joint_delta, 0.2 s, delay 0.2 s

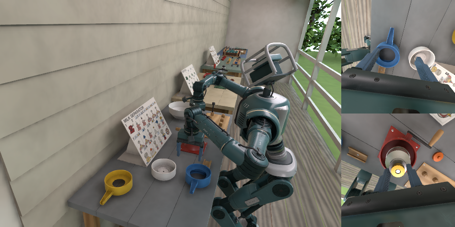R joints 107 16 -91 99 -74 91 39, 396 -2 924, 0 0 -100, 69 -72 0, 41. L joints 98 88 -79 119 100 -106 -57, 333 400 923, 0 0 -100, 100 1 0, 89. Torso joints 261. Base. Camera 154 1232 1497, 29 -87 -40, -94 -33 4

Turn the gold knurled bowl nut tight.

R471500532500478527016500 L501499501499501499500500 T499
